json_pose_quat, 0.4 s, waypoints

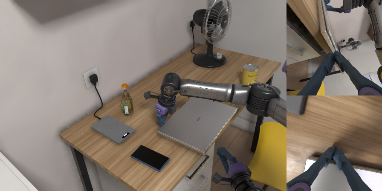R 671 -279 21, 26 3 -97, 9 -100 0, 0. L 391 -293 13, 84 -54 3, -4 0 100, 0. Camera 80 354 743, 61 -56 -56, -71 -69 -8
{"right": {"position": [0.671, -0.279, 0.021], "rotation": [0.007, -0.990, -0.046, -0.131], "gripper": 0.000}, "left": {"position": [0.391, -0.293, 0.013], "rotation": [0.626, 0.613, 0.329, 0.352], "gripper": 0.000}}

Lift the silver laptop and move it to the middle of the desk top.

{"right": {"position": [0.668, -0.263, 0.020], "rotation": [0.008, -0.990, -0.046, -0.132]}}
